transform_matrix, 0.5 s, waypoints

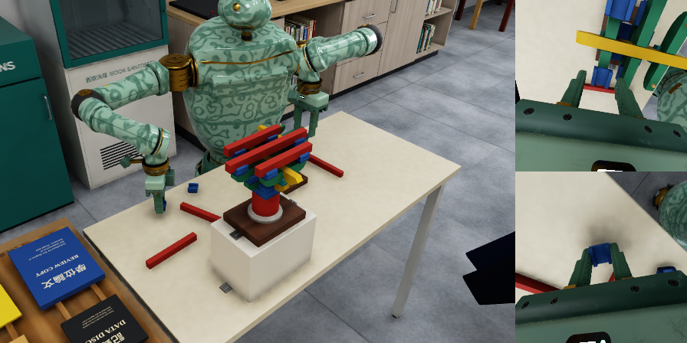R 508 -402 830, -1 0 -100, -93 36 0, 28. L 525 27 999, 1 -1 -100, -95 -32 0, 45. Base. Camera 1509 -569 1642, -74 34 -57, 40 92 3
right matrix: -0.362 -0.932 -0.006 0.508 -0.932 0.362 -0.001 -0.402 0.003 0.005 -1.000 0.830; gripper: 0.028
left matrix: 0.324 -0.946 0.006 0.525 -0.946 -0.324 -0.006 0.027 0.007 -0.004 -1.000 0.999; gripper: 0.045
base: 0.000 0.000 0.000

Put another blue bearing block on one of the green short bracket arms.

right matrix: -0.210 -0.978 -0.010 0.503 -0.978 0.210 -0.003 -0.364 0.005 0.010 -1.000 0.924; gripper: 0.000
left matrix: 0.458 -0.889 0.008 0.503 -0.889 -0.458 -0.006 0.098 0.009 -0.005 -1.000 0.995
